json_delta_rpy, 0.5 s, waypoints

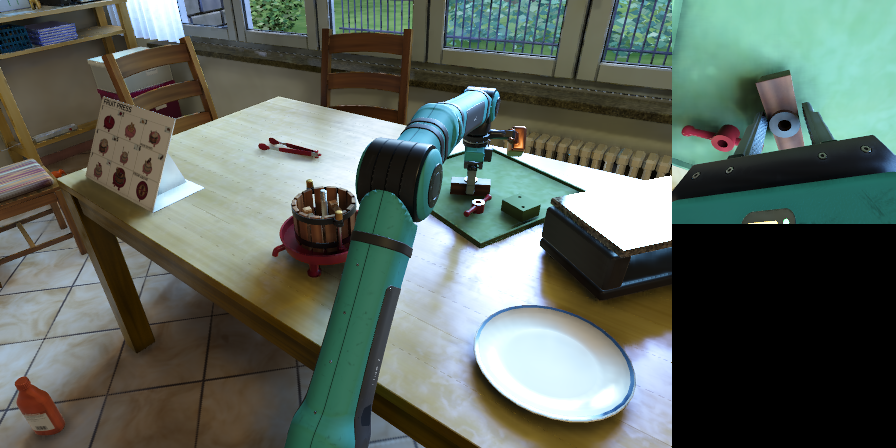R 884 448 811, -1 0 -100, 75 66 0, 50. Camera -28 -317 1431, 44 72 -54, 83 -56 -6

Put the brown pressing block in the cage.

{"arm": {"position": {"x": -6.5, "y": 0.9, "z": 25.9}, "rotation": {"roll": 0.1, "pitch": -0.1, "yaw": 0.5}, "grip": 0.22}}
